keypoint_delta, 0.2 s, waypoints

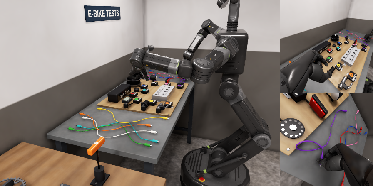R 405 576 1885, 44 90 3, -84 40 36, 0, tips 41 40 122, 21 50 122, 6 44 73, -10 40 65, -21 39 59. L 20 358 1195, 45 82 35, 63 0 -78, 10, tips 15 -29 125, 15 -64 126, 6 -44 74, -10 -40 66, -21 -39 60. Base. Camera 1421, -1 35 94, 100 2 0

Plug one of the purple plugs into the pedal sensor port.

R503508501501499500501499500t491507499i500496498m500500500r500500499l500500500 L500500500503500497497500504t500500500i499500500m500500500l501500500 B500500500
